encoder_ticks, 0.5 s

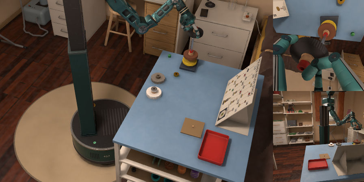R joints -5 31 103 -38 -95 -125, 602 -23 305, 31 0 -95, -47 87 -16, 81, tips 0 -60 155, -19 -11 99, -56 32 154. Torso joints 763. Base. Camera 2 -1736 1545, 10 70 -70, 99 -14 1
1987,2400,3217,1619,969,624,81,0,-60,155,-19,-11,99,-56,32,154,763,0,0,2048

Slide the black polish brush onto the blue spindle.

1943,2382,3176,1606,1004,674,67,0,-48,155,-19,-11,100,-43,25,155,763,0,0,2048
